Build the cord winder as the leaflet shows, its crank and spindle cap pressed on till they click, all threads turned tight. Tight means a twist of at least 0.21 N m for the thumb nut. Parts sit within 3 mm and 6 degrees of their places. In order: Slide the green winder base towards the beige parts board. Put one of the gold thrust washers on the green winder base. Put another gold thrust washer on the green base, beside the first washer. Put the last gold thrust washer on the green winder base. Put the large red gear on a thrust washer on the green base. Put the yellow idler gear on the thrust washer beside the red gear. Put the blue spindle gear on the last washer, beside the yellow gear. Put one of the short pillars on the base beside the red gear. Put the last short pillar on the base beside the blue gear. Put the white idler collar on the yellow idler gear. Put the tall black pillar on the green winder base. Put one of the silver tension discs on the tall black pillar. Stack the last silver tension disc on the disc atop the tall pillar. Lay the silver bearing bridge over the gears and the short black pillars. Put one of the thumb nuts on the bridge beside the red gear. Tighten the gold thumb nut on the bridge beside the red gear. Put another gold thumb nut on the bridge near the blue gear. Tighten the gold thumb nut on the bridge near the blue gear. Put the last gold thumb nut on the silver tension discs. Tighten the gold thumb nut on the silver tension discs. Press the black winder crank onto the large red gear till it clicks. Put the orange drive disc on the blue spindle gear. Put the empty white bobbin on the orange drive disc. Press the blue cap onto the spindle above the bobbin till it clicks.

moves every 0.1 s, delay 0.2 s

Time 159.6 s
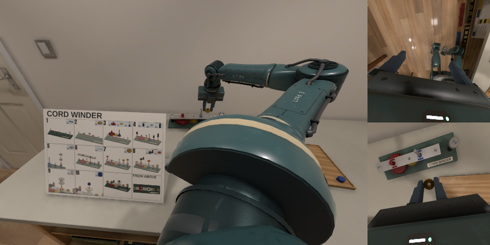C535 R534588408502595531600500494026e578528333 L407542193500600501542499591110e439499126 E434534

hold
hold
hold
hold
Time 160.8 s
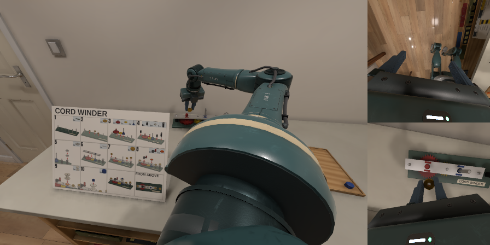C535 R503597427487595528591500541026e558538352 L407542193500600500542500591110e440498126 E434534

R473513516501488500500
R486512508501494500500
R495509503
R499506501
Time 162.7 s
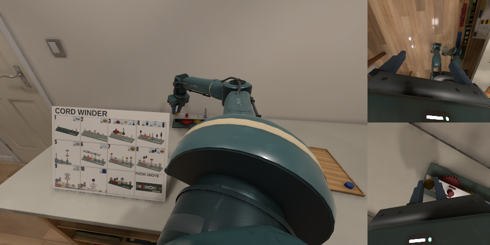C534 R493607434484595526584499555026e544546359 L407542193500600500542500591110e440498126 E434534

R500502501499500501500
hold
hold
R500502501500500500516
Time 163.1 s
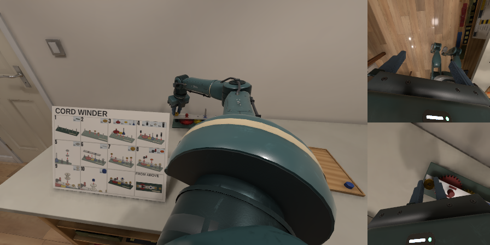C534 R493607434483595526584500555026e543546359 L407542193500600501542499591110e440499127 E434534

hold
hold
hold
R500499499
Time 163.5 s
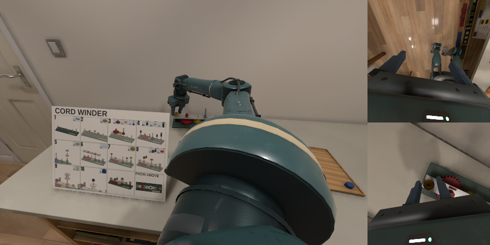C535 R493608434483595526584500555042e543546359 L407542193500600500542500591110e440498126 E434534

R500495500499499500500
R500492500497497498500
R500492499492493493500
R501493498487488489500
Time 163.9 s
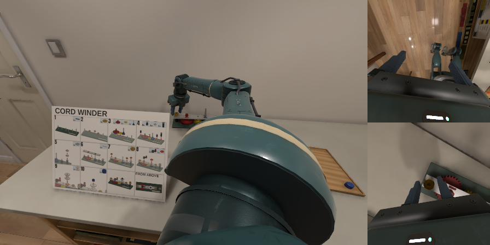C535 R493606434484596524582500557042e542547359 L407542193500600500542500591110e440499126 E434534

R501496498486482488500
R501499497489477488500
R501501497494472492500
R501502499498469497500
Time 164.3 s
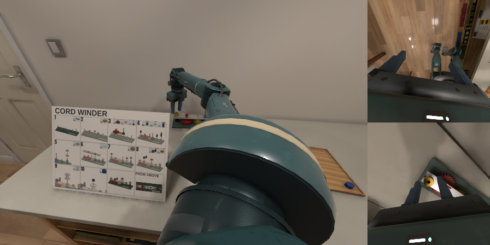C535 R493604433498600502565500576042e522549362 L407542193500600500542500591110e440498126 E434534

R501505500500468500500
R500508500501469500500
R499509500501474500500
R500508500500479500500
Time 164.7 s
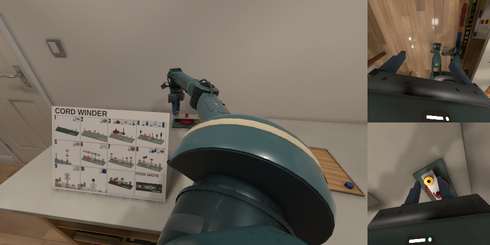C535 R493606433500600500522500597042e518550362 L407542193500600500542500591110e440498126 E434534

R500504500500489500500
R500501501500497500500
hold
hold
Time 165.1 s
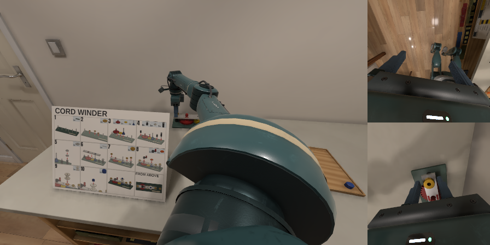C535 R493608433500600500503500600042e517551362 L407542193500600500542500591110e440498126 E434534

hold
R500500500500481500500
R500500500501462501500
R500500500501456501500
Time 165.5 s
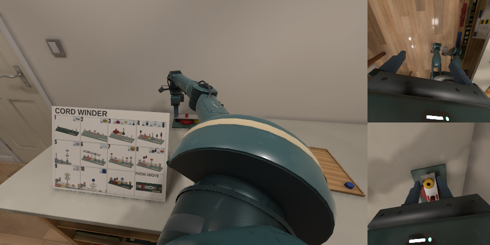C535 R493608433500600500491500600042e517551362 L407542193500600500542500591110e440498126 E434534

R501500500500455500500
R499500500500455500500
R499500500501455501500
R500500500501455501500
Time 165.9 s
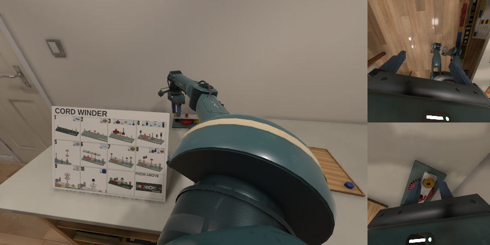C535 R493608433500600500430500571042e517550362 L407542193500600500542500591110e440498126 E434534

R501500500500455500500
R500500500500456500500
R499500499501459500474
R500500500501474500500
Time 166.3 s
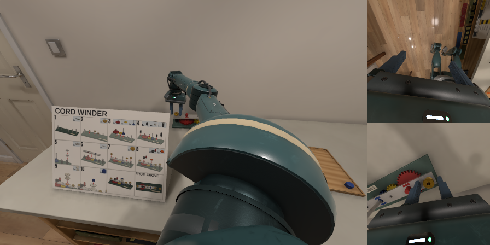C535 R493608433500600500400500510042e517550362 L407542193500600500542500591110e440498126 E434534

R501500500500493500500
R500500500499520500500
R500500500499543500500
R499500500499552500500
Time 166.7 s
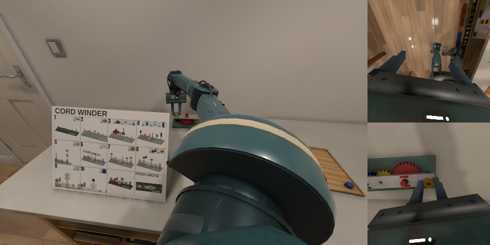C535 R494608433500600500400500500027e518550362 L407542193500600500542500591110e440498126 E434534

R499500500499553500500
R499500500500553499500
R500500500500553499500
R500500500499554500500
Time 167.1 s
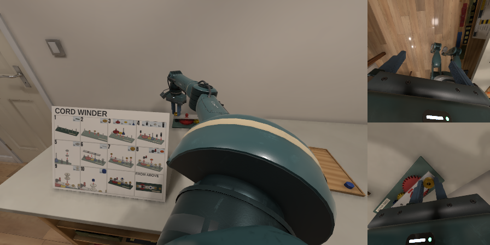C535 R493608433500600500431500572027e518551362 L407542193500600500542500591110e440498126 E434534

R499500500499553500500
R499500500499553499500
R499500500499553499500
R499500500499553499500
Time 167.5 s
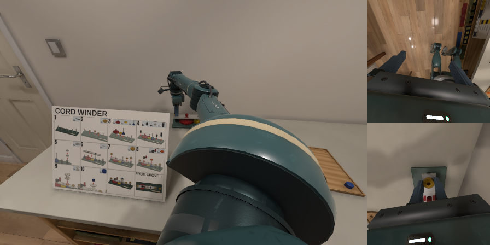C534 R493608433500600500506500600027e518551362 L407542193500600500542500591110e440498126 E434534

R499500500499554500500
R499500500499553500500
R499500500499553500500
R499500500499554500500
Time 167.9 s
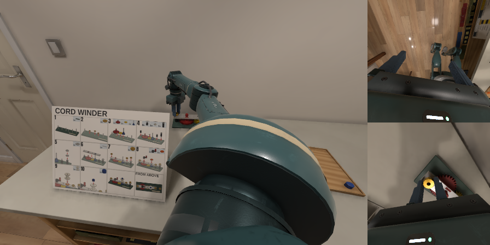C534 R493608433500600500583500555026e517551362 L407542193500600500542500591110e440498126 E434534

R499500500500553500500
R500500500500553500500
R500499500499553500500
R500499500499553499500
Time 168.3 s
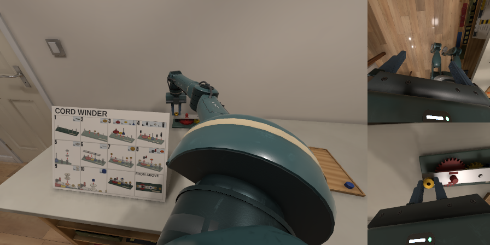C535 R493608433500600500597500476026e518551362 L407542193500600500542500591110e440498126 E434534

R499499500499553499500
R500499500499553499500
R500499500499554499500
R500499500500553499500
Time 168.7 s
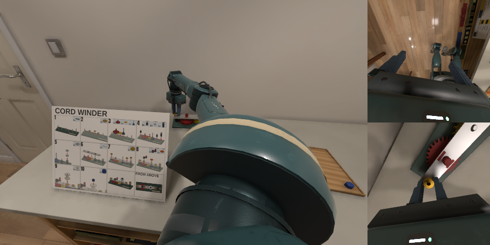C535 R493608433500600500558500419026e517551362 L407542193500600500542500591110e440498126 E434534

R500499500500553499500
R500499500499554500500
R500499500499553500500
R500499500499553499500e499496499
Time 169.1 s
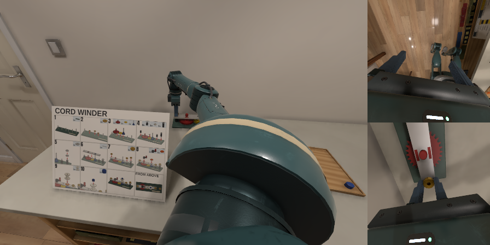C535 R493608433500600500479500402026e518551362 L407542193500600500542500591110e440498126 E434534

R500499500499550499510
R500500500499531500500
R500500499500511500500
hold
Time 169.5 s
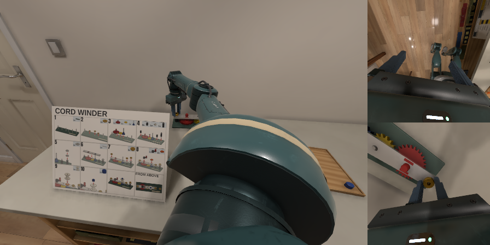C535 R493608433500600500422500437036e517551362 L407542193500600500542500591110e440499126 E434534

hold
hold
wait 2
R500501501500492500500
R500501502500482500500
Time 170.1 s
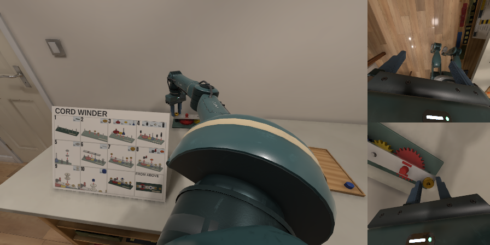C535 R493608433500600500422500437036e518551362 L407542193500600500542500591110e440499126 E434534

R500500501500468501500
R500500500500455501500
R500500500501449500500
R499500500501448500500
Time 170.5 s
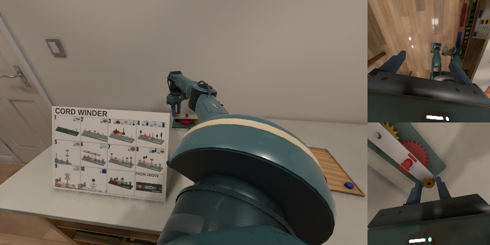C535 R494608433500600500459500409036e517551362 L407542193500600500542500591110e440499126 E434534

R500500500501448500500
R500500500500448501500
R501500500500448501500
R500499500501448501500
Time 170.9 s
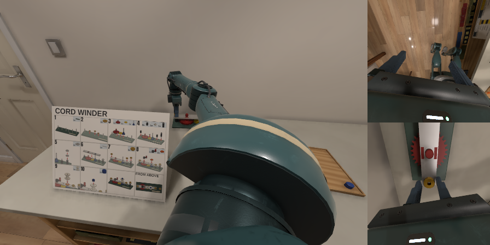C535 R493608433500600500537500407036e516551362 L407542193500600500542500591110e440499126 E434534

R500500501501448500500
R500500500501448500500
R499500500501448501500
R501500500500449501500
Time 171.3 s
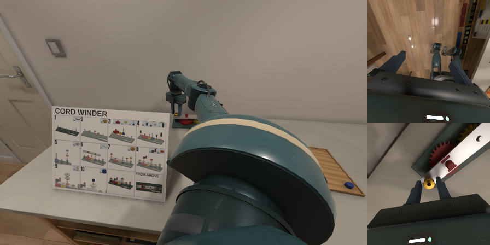C535 R493608433500600500593500463036e517550362 L407542193500600500542500591110e440499126 E434534

R499500500500448501500
R500500500501448500500
R500500500501448500500
R501500500501448501500
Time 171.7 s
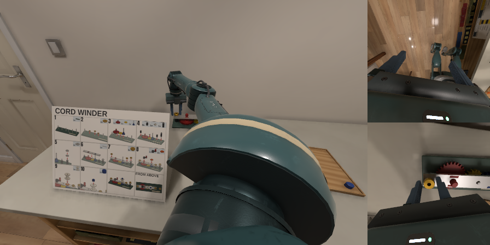C535 R493608433500600500592500540036e517550362 L407542193500600500542500591110e440499126 E434534

R500500500500448501500
R500500500500448501500
R499500500501448501500
R500500501501448500500
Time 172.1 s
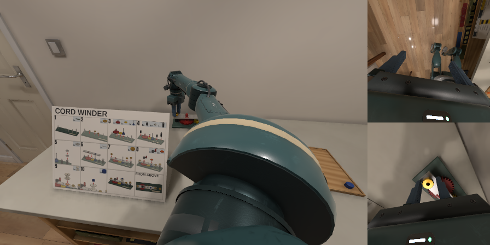C535 R493608433500600500535500594036e516550362 L407542193500600500542500591110e440499126 E434534

R500500500501448500500
R499500500500448501500
R501500500500448501500
R500500500501448501500
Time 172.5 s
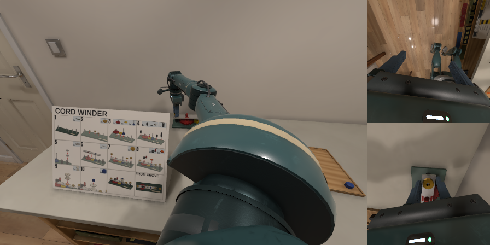C535 R493608434500600500448500586036e516550362 L407542193500600500542500591110e440499126 E434534

R501500500501448500500
R500500500501448500500
R499500500500448500500
R500500500500452500480
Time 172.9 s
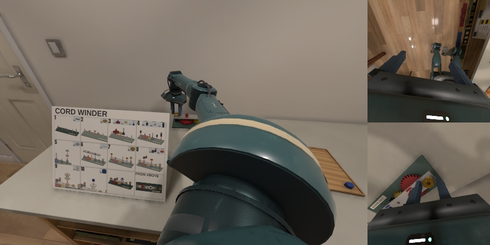C535 R493608433500600500405500532036e517550362 L407542193500600500542500591110e440499126 E434534

R500500500500469501500
R501500500500492500500
R500500500500520500500
R500500500500543500500
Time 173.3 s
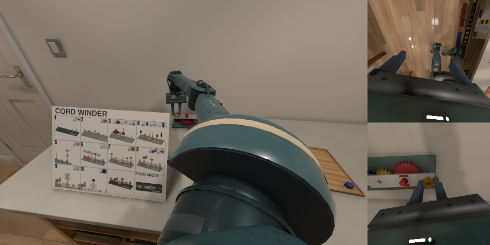C535 R493608433500600500401500487026e516550362 L407542193500600500542500591110e440499126 E434534

R500500500500552499500
R499500500499553499500
R499500500499554500500
R499500500500553500500
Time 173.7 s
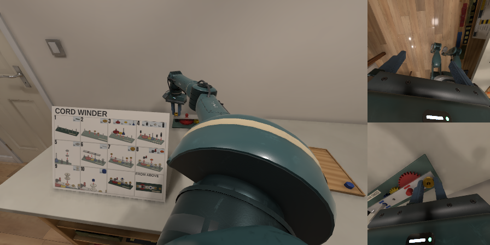C534 R494608433500600500417500556026e516550362 L407542193500600500542500591110e440499126 E434534

R499500500500553499500
R498500500499553499500
R498500501499553500500
R498500501500554500500
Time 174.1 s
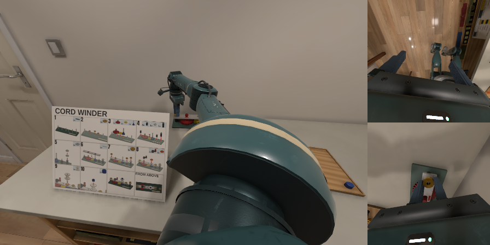C534 R494608433501600500484500599026e517551362 L407542193500600501542500591110e440499126 E434534

R498500501500554500500
R498500502500553500500
R498499502500554500500
R498499502500553500500
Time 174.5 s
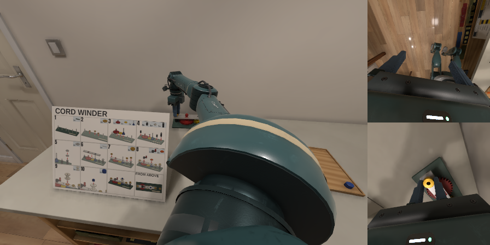C534 R494608433501600500569500572026e517551363 L407542193500600501542499591110e440499127 E434534

R498499503500553500500
R499499503500553500500
R499499503501553500500
R499499503501554500500
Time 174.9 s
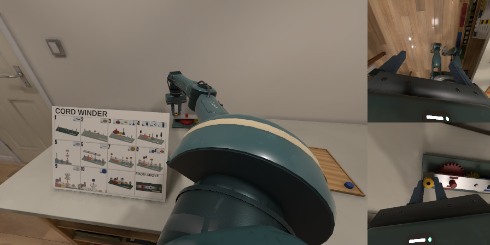C534 R493608433500600499600500499026e516551362 L407542193500600500542500591110e440499126 E434534

R500499503500554499500
R500499503500553499500
R500499503501553499500
R501499503500553499500
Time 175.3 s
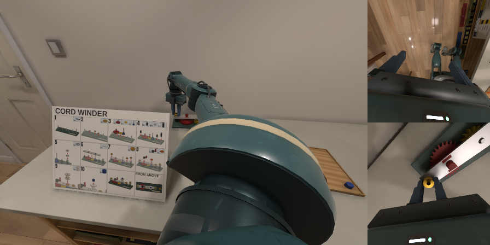C534 R493608433500600499574500433026e516551362 L407542193500600500542500591110e440499126 E434534

R501499502500554499500
R501499502500553498500
R501499502500553499500
R501499502500554499500
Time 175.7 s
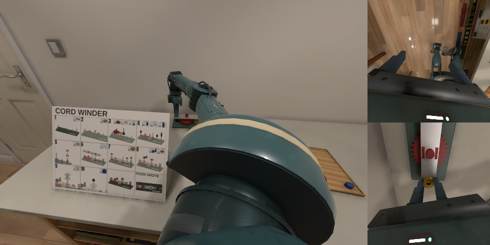C534 R493609433500600500492500400026e517551362 L407542193500600500542500591110e440499126 E434534

R501499501499554499500
R501499501499549499500
R501499501500530500500
R501499500500511500500
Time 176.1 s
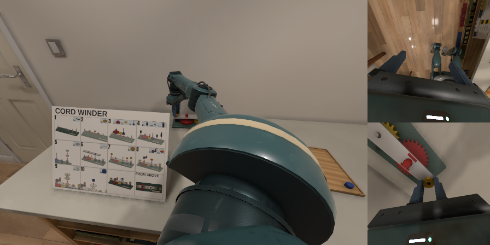C535 R493609433500600500430500428026e516551362 L407542193500600500542500591110e440499126 E434534

hold
hold
R501499500500500500510
R500500500500501500500
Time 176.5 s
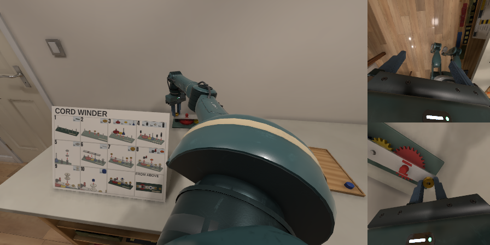C535 R493609433500600500423500436026e517551362 L407542193500600500542500591110e440499126 E434534

hold
hold
R500500500
hold
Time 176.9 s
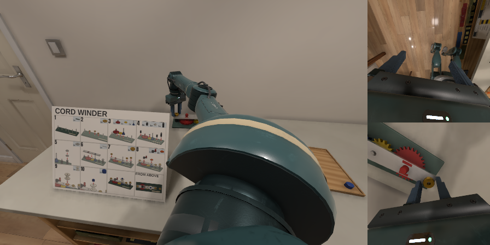C535 R493608433500600500423500436036e517551362 L407542193500600500542500591110e440499126 E434534

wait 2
R500500500500477500500
R500500500500454501500
R500500500501448501500
R500500500501448501500
R501500500501447500500
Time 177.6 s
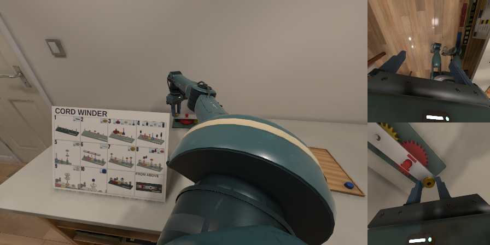C535 R493608433500600500458500409036e517551362 L407542193500600500542500591110e440499126 E434534

R499500500501447500500
R500500500501447500500
R500500500500447501500
R500500501500447501500
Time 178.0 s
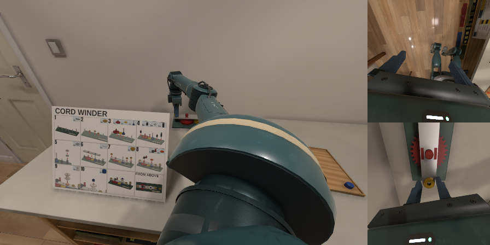C535 R493609433500600500537500407036e517551362 L407542193500600500542500591110e440499126 E434534

R499500500501447501500
R500500500501447500500
R501500500501447500500
R499500500501447501500
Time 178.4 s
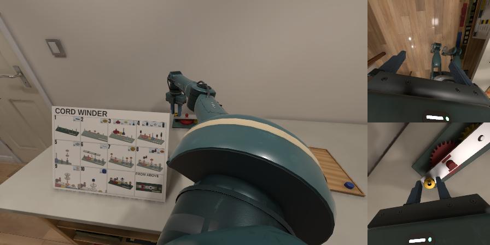C535 R493609433500600500596500473036e516551362 L407542193500600500542500591110e440499126 E434534

R500500501501447501500
R500500500500447501500
R500500500500448500500
R500500500501447500500
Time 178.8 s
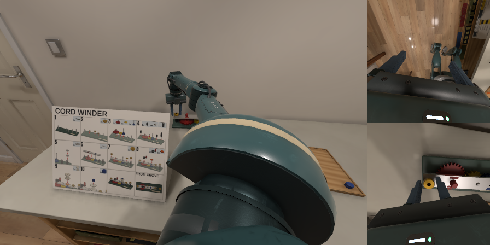C535 R493609433500600500590500543036e516551362 L407542193500600500542500591110e440499126 E434534

R500500500501447501500
R501500500501447501500
R500500500501447501500
R500500500500447500500
